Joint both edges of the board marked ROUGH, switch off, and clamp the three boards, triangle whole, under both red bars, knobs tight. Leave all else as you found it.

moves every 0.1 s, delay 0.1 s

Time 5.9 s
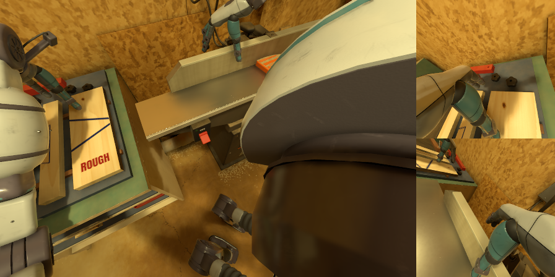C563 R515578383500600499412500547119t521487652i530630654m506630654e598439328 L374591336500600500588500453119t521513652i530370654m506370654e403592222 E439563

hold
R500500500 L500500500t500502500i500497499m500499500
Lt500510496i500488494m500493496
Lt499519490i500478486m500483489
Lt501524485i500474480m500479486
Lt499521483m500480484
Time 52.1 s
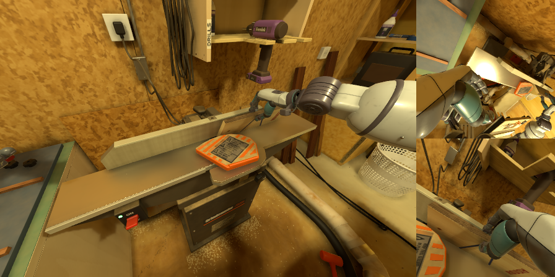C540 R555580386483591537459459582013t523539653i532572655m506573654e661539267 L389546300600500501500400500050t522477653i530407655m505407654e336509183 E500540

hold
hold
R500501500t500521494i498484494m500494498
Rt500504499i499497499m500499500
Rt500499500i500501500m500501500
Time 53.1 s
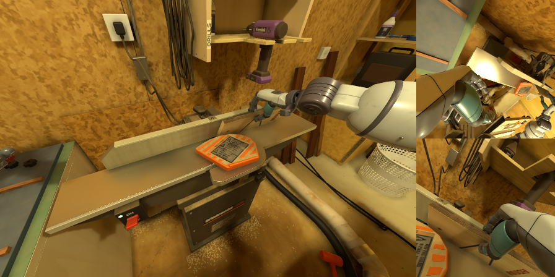C540 R555580386482591537459459582018t523537654i532575655m506575655e661540267 L389546300600500501500400500050t522477653i530407655m505407654e336509183 E500540

Ri499510499m500510499
Rt499498500i499506500m500506500
Ri499501500
hold
R499497502497500498500
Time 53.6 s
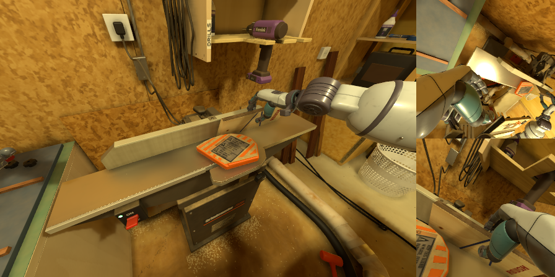C540 R555580386482591537459459582033t522531653i530585655m506585655e661540267 L389546300600500501500400500050t522477653i530407655m505407654e336509183 E500540

R496491507492501493500
R493487513486502489500
R489490517484501488500e473474540
R489495519483500489500e469474541
R489497520484500489500
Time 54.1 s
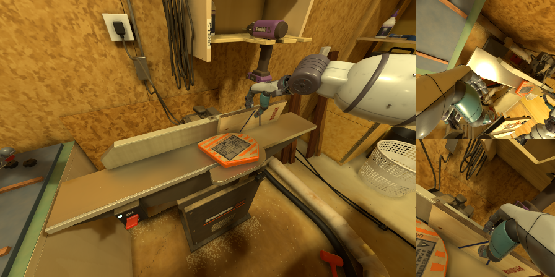C540 R552576391497599517456484588032t522532653i530584655m506584655e651530281 L389546300600500501500400500050t522477653i530407655m505407654e337509183 E500540

R491497517486501491500i500499500
R494503510491500494500
R498505504496500497500
R500504501
hold
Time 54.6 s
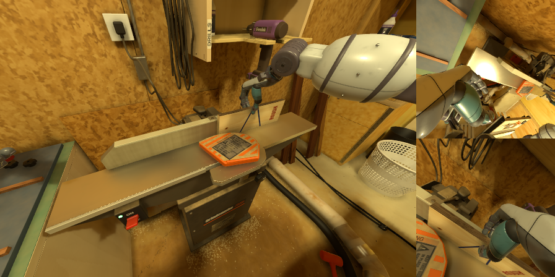C540 R550577396506600503455500589032t522532653i530583655m506584655e642526292 L389546300600500501500400500050t522477653i530407655m505407654e336509183 E500540

hold
hold
R501498500t500503500i500498500m500498500
R501494500t500505500i500496500m500495500
R500493500t500505500i500495500
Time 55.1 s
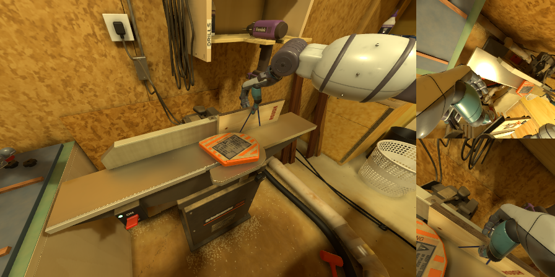C540 R550576396506600503455500589029t522533653i530582655m506583655e642526291 L389546300600500501500400500050t522477653i530407655m505407654e336509183 E500540

Rt500505500i500495500m500495500
Rt499500500i500495500m500495500
Ri500495500m500495500
Ri500495500m500495500
Ri500495500m500495500
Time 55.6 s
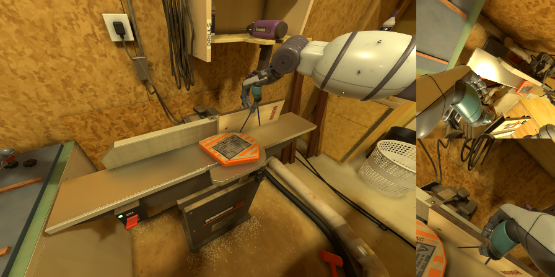C540 R550575396506600503455500589019t521535654i530574655m506575655e642525291 L389546300600500501500400500050t522477653i530407655m505407654e336509183 E500540

Ri500495500m500495500
Ri500500499m500495500
Rt501509498i500495498m500498499
Rt502523494i499488495m500495497
Rt504534488i499480492m500491495
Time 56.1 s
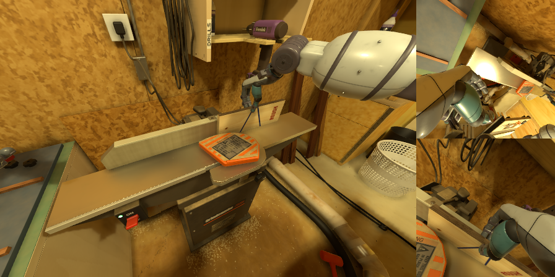C540 R550575396506600503455500589015t521536653i530571654m506571655e642525291 L389546300600500501500400500050t522477653i530407655m505407654e336509183 E500540

R500500501t504536486i499478491m500489494
R499501503i499477490
R498501504
R497502503i501477491m501488495
R493502499
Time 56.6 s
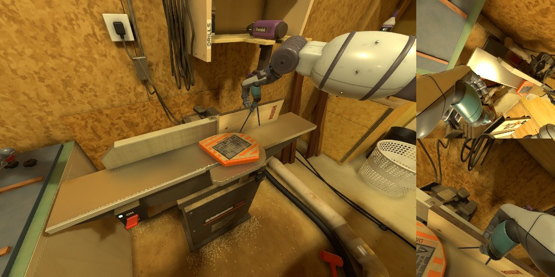C540 R549575396506600503455500589013t520537653i525570654m505571654e641526292 L389546300600500501500400500050t522477653i530407655m505407654e336509183 E500540

R483502494
R472502488e492494507
R465502485
R461502483
R461502483
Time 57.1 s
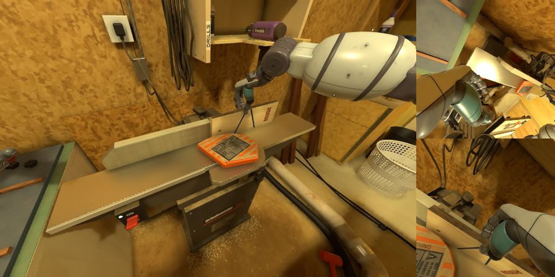C540 R539576392506600503456500590013t520537653i531569655m506570654e638525295 L389547300600500501500400500050t522477653i530407655m505407654e336510183 E500540

R462502483
R461503483e486495512
R461502483
R460502482
R461502483
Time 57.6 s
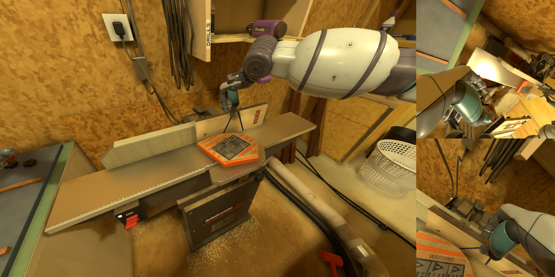C540 R523575384506600503456500590013t520536653i531569655m505570654e632522300 L389546300600500501500400500050t522477653i530407655m505407654e336509183 E500540

R462503483e481496514
R462503483e480495514
R461503482e479494514
R460503482
R460503482t507537486i498479490
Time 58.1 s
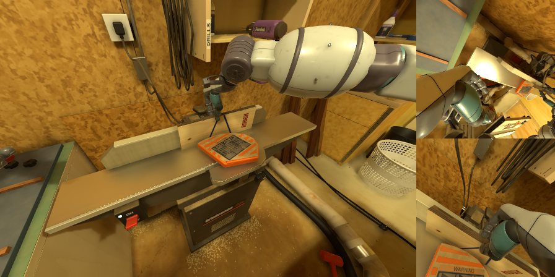C540 R506575375506600503456500590013t520536653i531569654m505570654e623520306 L389546300600500501500400500050t522477653i530407655m505407654e336509183 E500540

R460503482
R460503482
R460502482e472494515
R459502482
R459502481
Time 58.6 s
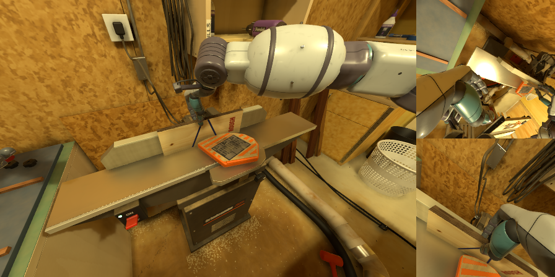C540 R489575367507600503455500590013t518536653i528569654m505570654e611518313 L389546300600500501500400500050t522477653i530407655m505407654e336509183 E500540

R459502481
R460502482e467496513
R460502482e467494512
R460502481e467494511
R459502481
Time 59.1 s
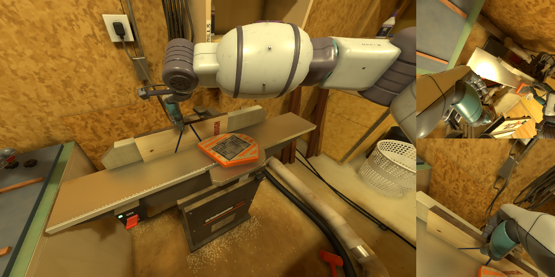C540 R472575358507600503455500589013t518536653i528569654m505570654e597516319 L389546300600500501500400500050t522477653i530407655m505407654e336510183 E500540

R459502481t510537486i501480491m501490495
R460502482
R460502481e464496508
R462501481
R466501481
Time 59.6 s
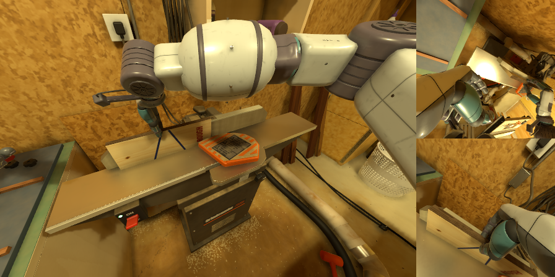C540 R452575348507600503455500589013t520537653i530569654m506570654e576514324 L389546300600500501500400499050t522477653i530407655m505407654e336510183 E500540

R472502479
R478501478
R482500476e481494501
R484500474
R484500474
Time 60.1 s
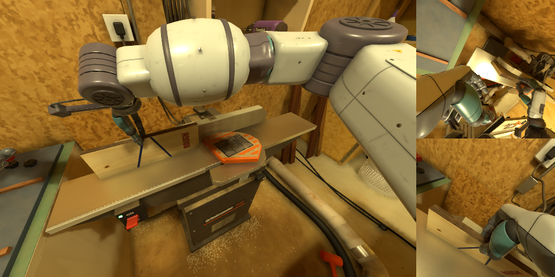C540 R441575338506600503455500589013t521537653i531570654m506570654e566513325 L389546300600500501500400500050t522477653i530407655m505407654e336509183 E500540

R485501477
R491501487
hold
hold
hold
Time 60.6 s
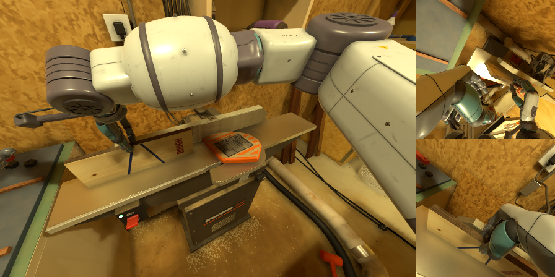C540 R437575331506600503455500589013t521537653i531570654m506570654e560512325 L389546300600500501500400500050t522477653i530407655m505407654e336509183 E500540

Rt504519495i499489496m500494498
Rt499500500i500499500m500499500
Rt500499500i500501500m500501500
hold
Rt500500499i500501500m500501500
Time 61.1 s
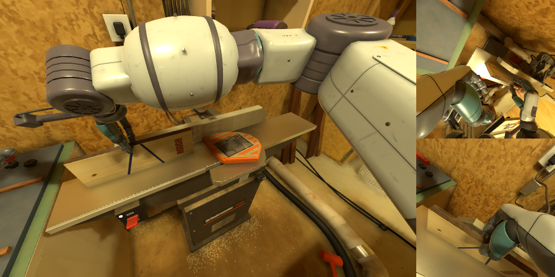C540 R437575331506600503455500589017t520535654i531571655m506571655e560512325 L389546300600500501500400500050t522477653i530407655m505407654e336509183 E500540

Ri500501500m500501500
R500500500t500496500i500505500m500506500
Rt501494500i500512499m500512499
Rt501496500i499511499
Rt501500500i499506500m500506500
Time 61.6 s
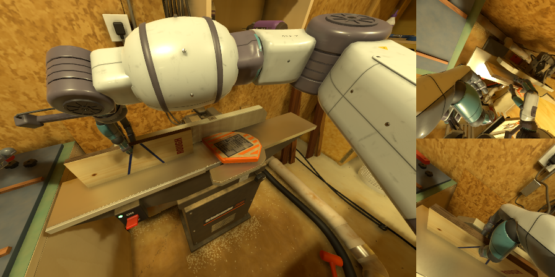C540 R437575331506600503455500589029t521530653i531579654m506580654e560512325 L389546300600500501500400500050t522477653i530407655m505407654e336509183 E500540

Rt500503500
hold
Rt500502500m500499500
hold
R501502500500500501500
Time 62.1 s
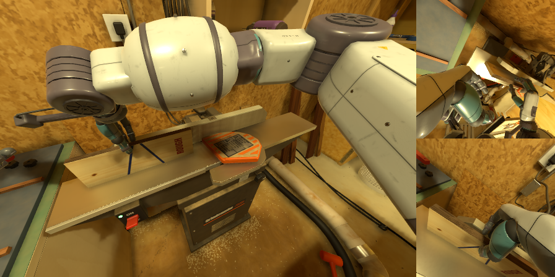C540 R437575331506600503455500589030t521533653i530583655m506583654e560512325 L389546300600500501500400500050t522477653i530407655m505407654e336509183 E500540

R502505500499500503500
R504508500498501504500
R505509500498501504500
R504507499498500504500
hold
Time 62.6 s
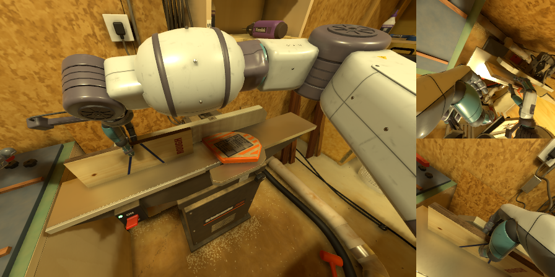C540 R438578330501600501456500590030t521533653i530583655m506583654e563516326 L389546300600500501500400500050t522477653i530407655m505407654e336509183 E500540

R500501500
hold
hold
hold
hold
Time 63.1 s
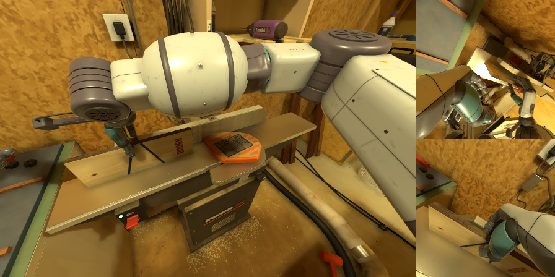C540 R438579330500600500455500589030t521533653i530583655m506583654e565517326 L389546300600500501500400500050t522477653i530407655m505407654e336509183 E500540

Rt500502500i500497500m500497500
Rt500504500i500495500m500495500
Rt500504500i500495500
Rt500504500i500495500m500495500
Rt500504500i500495500m500495500
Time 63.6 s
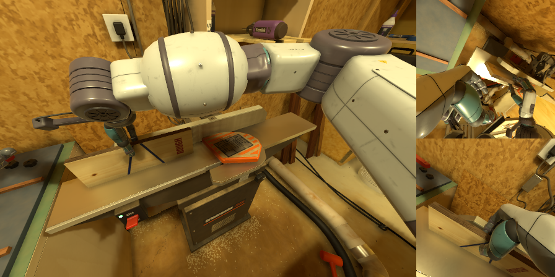C540 R438579330500600500455500589021t522536653i530578655m506578654e565517326 L389546300600500501500400500050t522477653i530407655m505407654e336509183 E500540

Ri500495500m500495500
Rt500501500i500497500m499500500
Rt501510497i500493498m500497499
Rt502524492i500486494m500494497
Rt504534487i499479491m501489495
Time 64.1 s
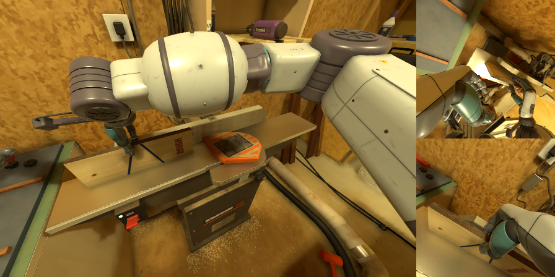C540 R438579330500600500455500589015t522539653i530574655m505575654e565517326 L389546300600500501500400500050t522477653i530407655m505407654e336509183 E500540

Rt503532487
Rt503532487i499478491m501488495
hold
hold
R501496499
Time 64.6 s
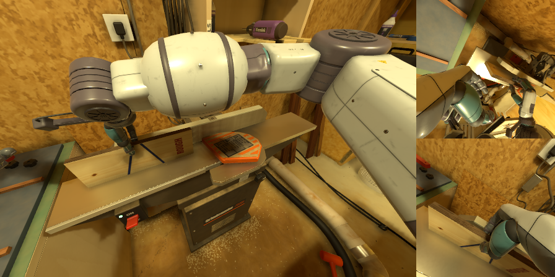C540 R438579330500600500455500589013t521541652i529574654m506574654e565517326 L389546300600500501500400500050t522477653i530407655m505407654e336509183 E500540

R501492499e500492499
R501484497e500486497
R502476496
R504466494
R508460494500501500500
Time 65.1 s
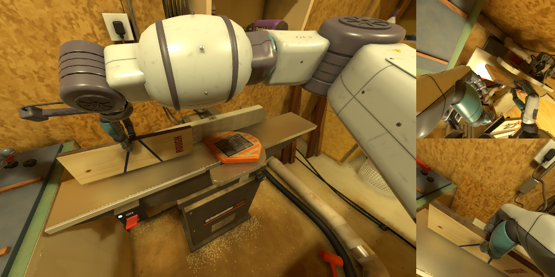C540 R439572329500600500455500589013t521541652i529574654m506574654e566513325 L389546300600500501500400500050t522477653i530407655m505407654e337509183 E500540

R518459493497503501500e516480493
R530463493493506502500e530484492
R544470495490509504500e547494491
R554477496487511506500e557504489
R561481497486512507500e564509485
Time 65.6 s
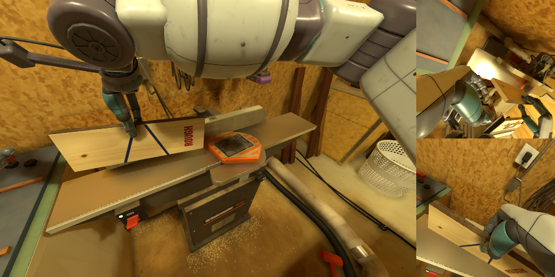C540 R452555326495599491464507593013t521541652i529574654m506574654e578506322 L389546300600500501500400500050t522477653i530407655m505407654e337509183 E500540

R562481497485512506500e564511482
R562482496485512506500e562511478
R561482496485512506500e561510474
R561484497485512506500e561513471
R560488499484513506500e557515469 L504500500
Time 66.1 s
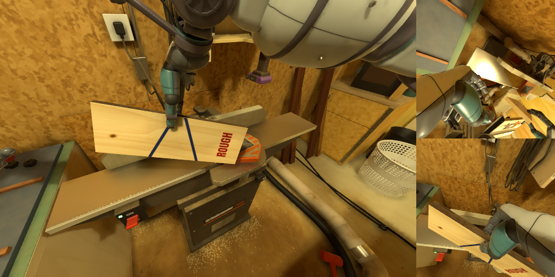C540 R482546323478593470481526595013t521541652i528574654m506574654e610511312 L389546300600500501500400500050t522477653i530407655m505407654e337509183 E500540

R552493502481515508500e548518471 L522500503500499500500
R541499505478518510500e541522474 L543502505500498500500
R531503507476520511500e532521478 L556502507500497500500
R525505507475521511500 L557503507500496500500
R522506507475521511500 L557502507500495500500
